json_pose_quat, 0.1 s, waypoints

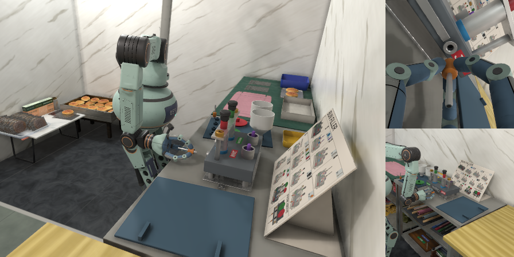R 317 -342 56, 100 1 -1, 1 -87 49, 13, tips 0 -14 145, 12 7 145, -13 7 145. Base. Camera 605 -1171 543, -29 86 -41, 94 34 5
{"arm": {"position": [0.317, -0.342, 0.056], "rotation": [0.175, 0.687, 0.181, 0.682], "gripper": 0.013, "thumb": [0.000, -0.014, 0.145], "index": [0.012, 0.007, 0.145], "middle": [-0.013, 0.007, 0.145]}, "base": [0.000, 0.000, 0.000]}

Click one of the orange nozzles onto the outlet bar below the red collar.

{"arm": {"position": [0.335, -0.342, 0.056], "rotation": [0.172, 0.689, 0.178, 0.681], "gripper": 0.015, "thumb": [0.000, 0.011, 0.129], "index": [-0.019, -0.010, 0.120], "middle": [0.018, -0.011, 0.120]}}
